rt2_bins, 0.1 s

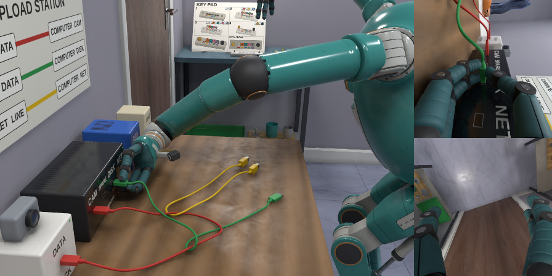R 526 -342 300, 0 0 -100, 0 100 0, 126, tips 0 -75 146, 12 74 147, -12 74 147. L 543 640 51, -15 98 -11, 7 12 99, 2, tips 0 10 145, 12 -10 147, -12 -9 147. Base. Camera 74 1307 474, 36 -85 -38, -92 -39 1

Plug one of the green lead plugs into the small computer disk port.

0 128 128 128 128 128 128 0 128 128 128 128 128 128 128 128 128 129 128 128 128 128 128 255 128 128 128 128 128 128 128 128 128 128 128 128
